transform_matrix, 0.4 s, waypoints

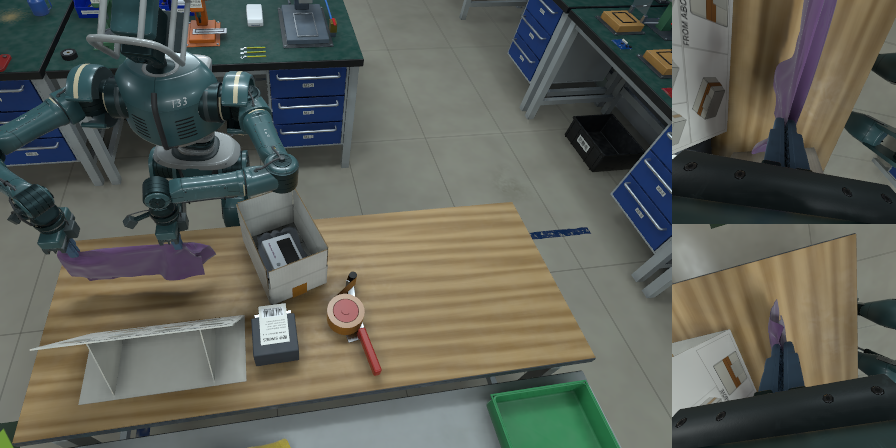R 472 -190 198, -1 -1 -100, -99 -16 2, 2. L 436 76 198, 0 0 -100, -99 -15 0, 2. Base. Camera 1103 461 1167, -61 4 -79, -1 100 5
right matrix: 0.157 -0.988 -0.014 0.472 -0.988 -0.156 -0.014 -0.190 0.011 0.016 -1.000 0.198; gripper: 0.002
left matrix: 0.151 -0.989 0.000 0.436 -0.989 -0.151 -0.003 0.076 0.003 0.001 -1.000 0.198; gripper: 0.002
base: 0.000 0.000 0.000

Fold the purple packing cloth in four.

right matrix: 0.157 -0.988 -0.014 0.472 -0.988 -0.157 -0.016 -0.191 0.013 0.017 -1.000 0.198; gripper: 0.000
left matrix: 0.151 -0.989 -0.001 0.436 -0.989 -0.151 -0.002 0.076 0.001 0.002 -1.000 0.198; gripper: 0.001
